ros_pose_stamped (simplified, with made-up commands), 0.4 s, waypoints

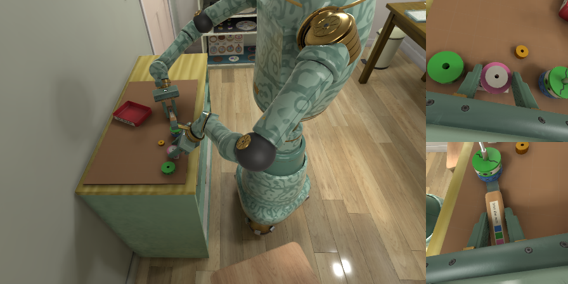R 503 -87 28, -12 69 -71, 99 17 0, 27. L 502 122 31, 68 -19 -71, -26 -97 0, 50. Base. Camera 397 739 728, -6 -67 -74, -99 15 -6
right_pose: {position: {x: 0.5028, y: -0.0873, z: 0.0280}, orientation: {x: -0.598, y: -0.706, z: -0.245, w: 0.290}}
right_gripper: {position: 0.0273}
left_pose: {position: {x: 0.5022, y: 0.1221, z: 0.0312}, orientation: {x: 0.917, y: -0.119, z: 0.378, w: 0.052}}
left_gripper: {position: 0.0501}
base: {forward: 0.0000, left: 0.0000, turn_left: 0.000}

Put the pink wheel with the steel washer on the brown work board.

right_pose: {position: {x: 0.5026, y: -0.0874, z: 0.0287}, orientation: {x: -0.597, y: -0.706, z: -0.246, w: 0.290}}
right_gripper: {position: 0.0001}
left_pose: {position: {x: 0.5017, y: 0.1221, z: 0.0287}, orientation: {x: 0.917, y: -0.120, z: 0.378, w: 0.052}}
left_gripper: {position: 0.0651}
